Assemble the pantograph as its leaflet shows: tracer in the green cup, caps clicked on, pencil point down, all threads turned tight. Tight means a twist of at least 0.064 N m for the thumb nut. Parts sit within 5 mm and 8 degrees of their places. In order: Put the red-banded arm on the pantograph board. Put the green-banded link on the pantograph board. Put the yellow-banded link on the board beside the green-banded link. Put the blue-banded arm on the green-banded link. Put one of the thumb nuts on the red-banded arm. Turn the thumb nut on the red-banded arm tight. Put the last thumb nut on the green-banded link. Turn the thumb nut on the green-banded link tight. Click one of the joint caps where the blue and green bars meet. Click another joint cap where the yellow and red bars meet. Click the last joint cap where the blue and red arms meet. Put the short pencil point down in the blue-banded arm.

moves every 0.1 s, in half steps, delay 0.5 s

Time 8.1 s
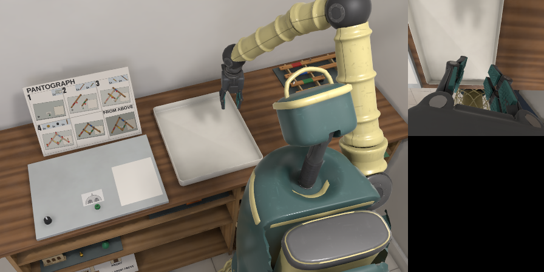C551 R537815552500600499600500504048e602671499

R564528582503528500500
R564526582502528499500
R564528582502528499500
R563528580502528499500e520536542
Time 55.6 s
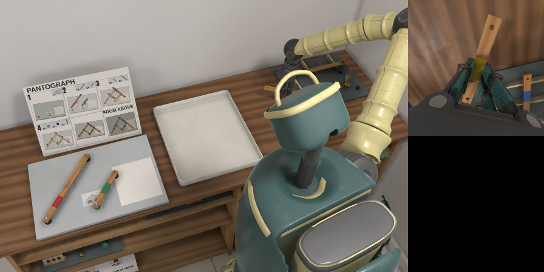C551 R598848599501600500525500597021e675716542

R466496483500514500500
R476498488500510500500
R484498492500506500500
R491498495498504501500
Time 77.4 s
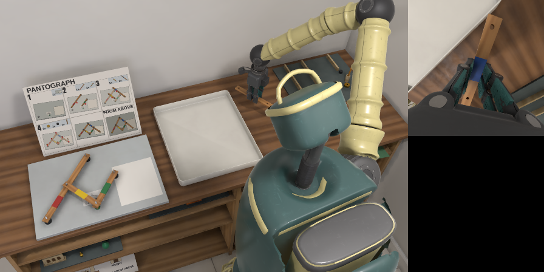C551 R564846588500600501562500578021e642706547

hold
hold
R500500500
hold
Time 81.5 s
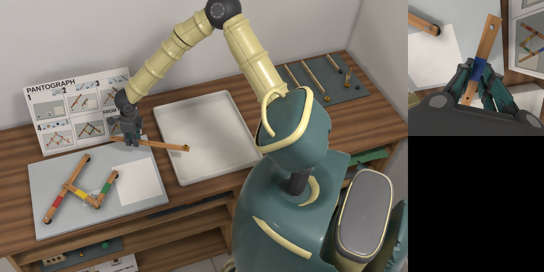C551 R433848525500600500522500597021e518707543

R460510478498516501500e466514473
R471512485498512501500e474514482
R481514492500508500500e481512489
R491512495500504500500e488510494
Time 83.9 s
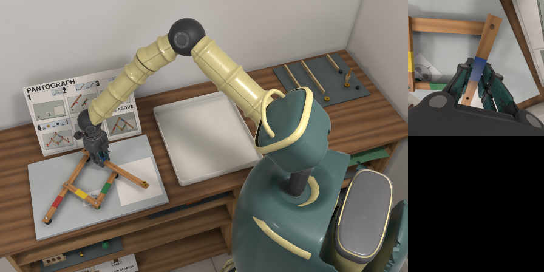C551 R406854508501600500554500584021e494716524

R500506500
R500512500500502500500
R502518499
R503520500
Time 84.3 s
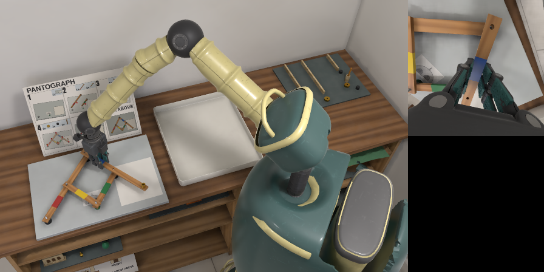C551 R406856507500600500554500584021e493717524

R501516502
R500512500
hold
hold
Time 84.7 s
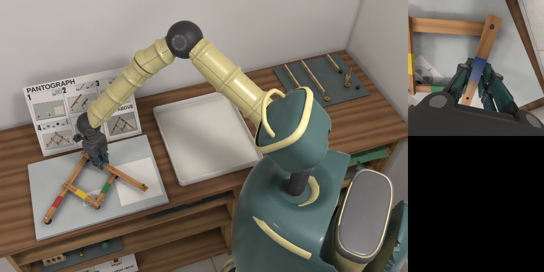C551 R406857507500600500555500584021e492718523

hold
R500502500
R500502500500500500519
R499502498
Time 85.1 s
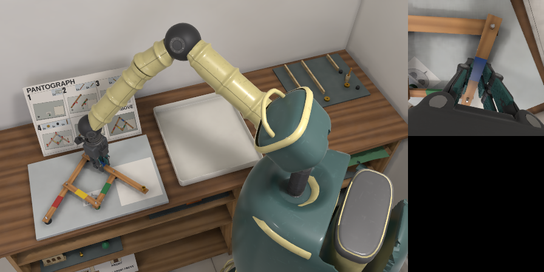C551 R406861507500600500555500584021e491719523

R500500500
hold
R502498499500500500506
R500488500
R500476500
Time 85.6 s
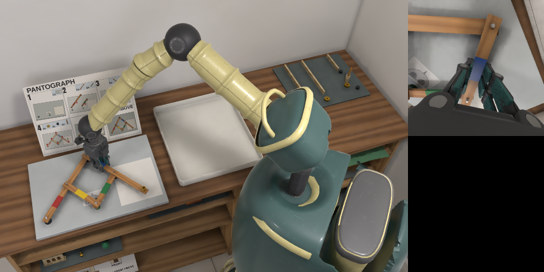C551 R406861507500600500555500584037e491720523

R505462504500498500500e520480512
R512454509500494500500
R527458525500486500500
R544468537500478500500
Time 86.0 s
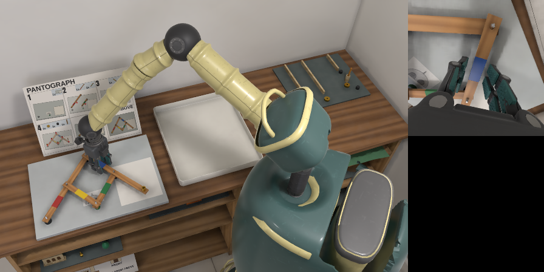C551 R406861507500600500555500584046e491719523

R557478547500472500500
R562484551499470498500e563488558
R558488549499472498500e560494557
R549490543500474500500e551494546
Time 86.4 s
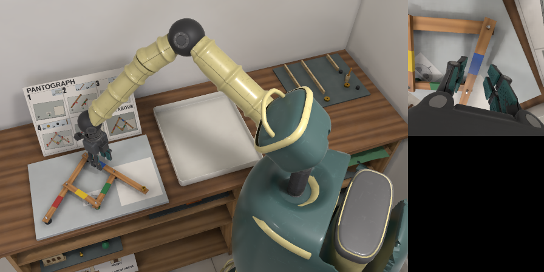C551 R407853508500600500553500585046e495715525

R539492533500480500500
R534494527502484499500
R524496522502488499500
R517496512499492498500
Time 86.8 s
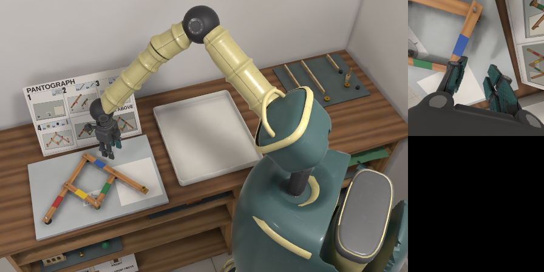C551 R420848519500600500532500595046e510710538

R511498507499496498500
R506498505500498500500
hold
hold
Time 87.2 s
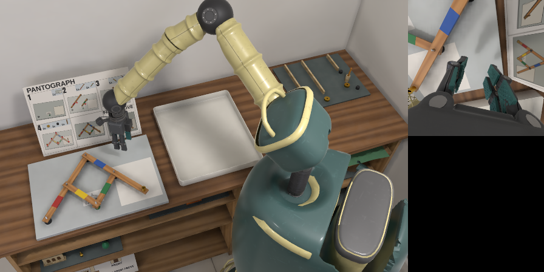C551 R429846526500600500518500598046e518709544

hold
hold
R499500498
hold
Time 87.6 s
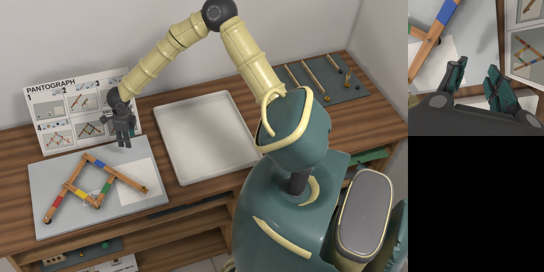C551 R431846528500600499515501599046e520708546

R499500498
R499500498
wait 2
R500498500 B500500498
B500500492
B500500483
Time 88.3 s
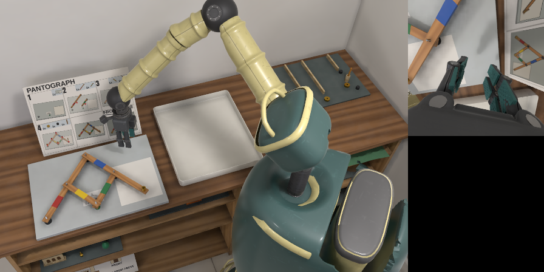C551 R431846528500600499515501599046e520709545

B500500473
R504500502 B500500464
B500500456
B500500449
R501498502 B500500441
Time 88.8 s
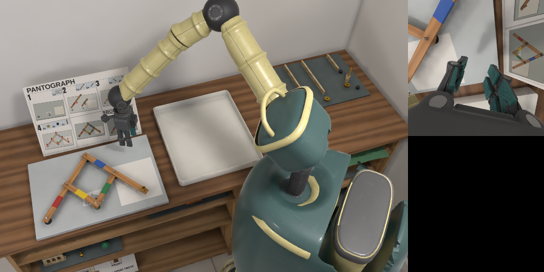C551 R433846530500600500517500599046e521709546

B500500435
B500500430
R502500499 B500500426
R502500499 B500500423
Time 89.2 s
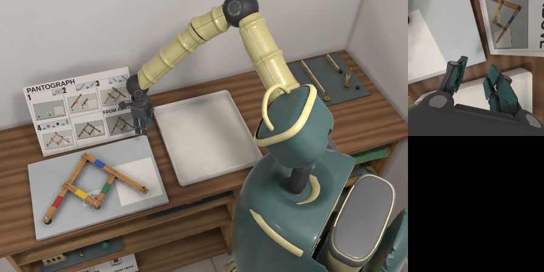C551 R453846550500600499530500595046e543708553

B500500421
B500500420
B500500420
B500500421
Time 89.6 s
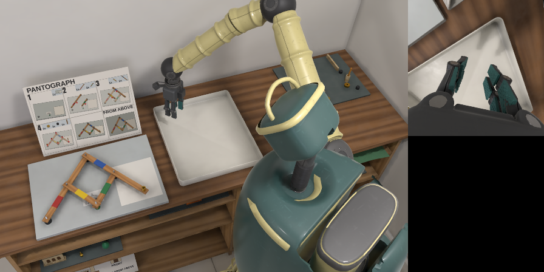C551 R487846573500600499550501587046e576709557

B500500423
B500500427
B500500432
B500500437
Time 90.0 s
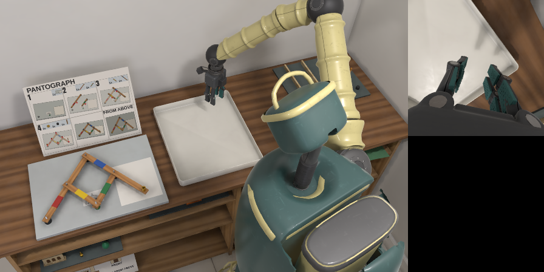C551 R526846589500600499567501574046e605709555

B500500443
R497500500 B500500451
B500500459
B500500467
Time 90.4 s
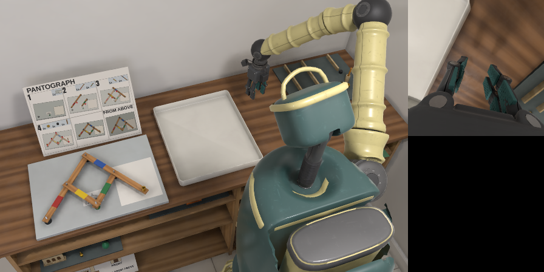C551 R576846596499600499584501555046e648709542

R497498500 B500500475
B500500484
R496500501
hold
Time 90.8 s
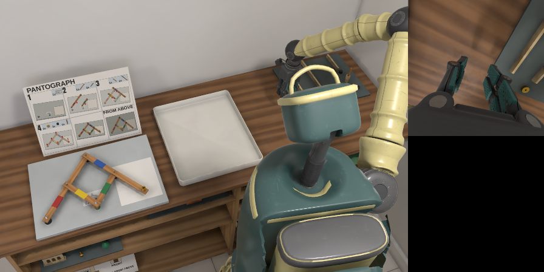C551 R606846595499600500591501541046e668709529

hold
hold
hold
R508500504500496500500
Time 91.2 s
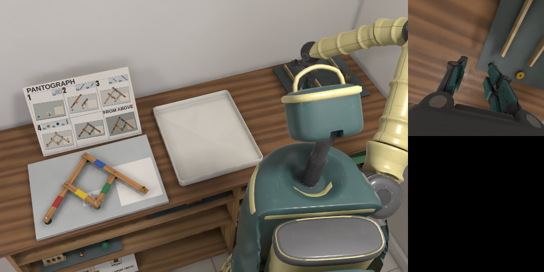C551 R615846593499600500593501536046e675709525

R521502507500492500500
R541506514500486500500
R560508519500478500500
R581510526500472500500e564534491
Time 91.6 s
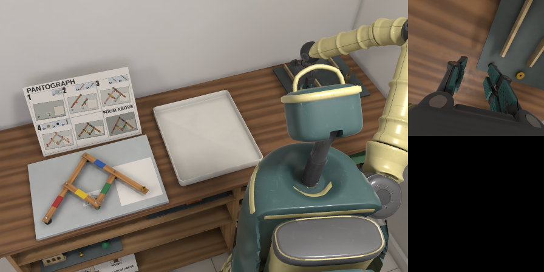C551 R615846593500600500593501536046e674709525

R592514530502468499500e573540489
R592516530502468499500e565542490
R582520527500470500500
R567524521500476500500
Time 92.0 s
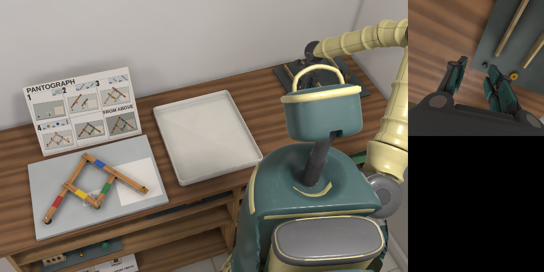C551 R624847596500600499588501547046e681712524

R551528516502482499500
R533530510502488499500
R518526506502492499500
R510520503
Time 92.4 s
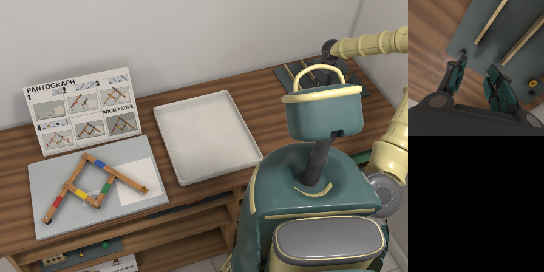C551 R643851603499600499575501566046e696721522

R504512502
hold
hold
hold
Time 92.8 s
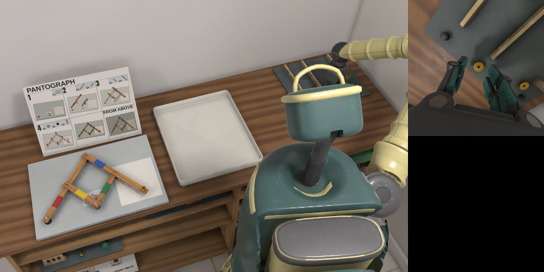C551 R652857605499600500567500574046e700727522

hold
R497498500500498500500
R499498498
R502498499
hold
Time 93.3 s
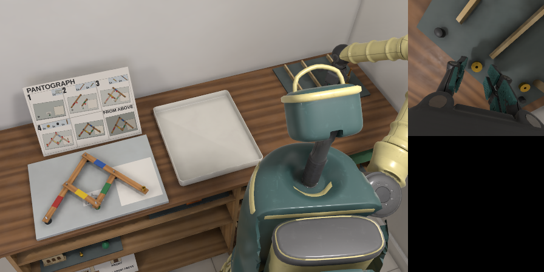C551 R652859606500600500567500574046e700727523

R502500499
hold
hold
hold
hold
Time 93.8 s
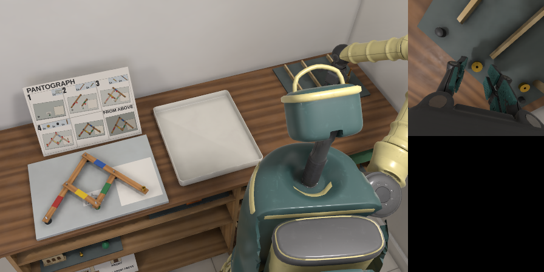C551 R652859605500600500567500575046e700727522

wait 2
R498508501e501510504
R497520502e497516510
R496528505e493516513
R498526504e493516513
R498518501e496512508
R497510500e498506504
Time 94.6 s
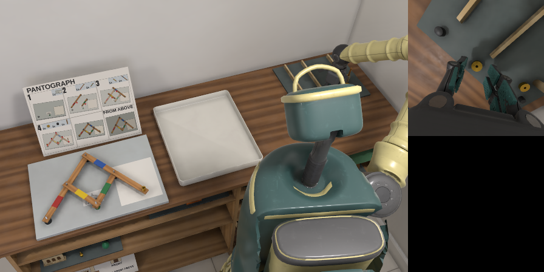C551 R653859605500600500567500575046e700728523

R497504500e498504504
Re498500501
R499500498
R499500498500500500468
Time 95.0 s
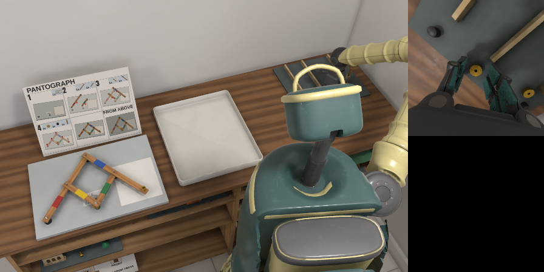C551 R652865606500600500567500575046e699731525

hold
hold
hold
hold
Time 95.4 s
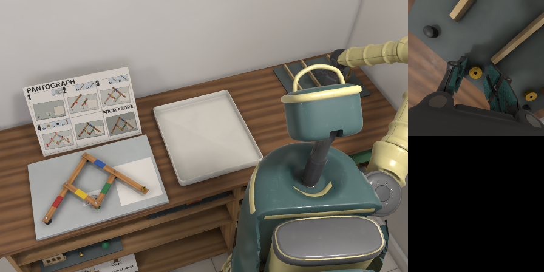C551 R652866606500600500567500575046e699732525

hold
hold
hold
hold
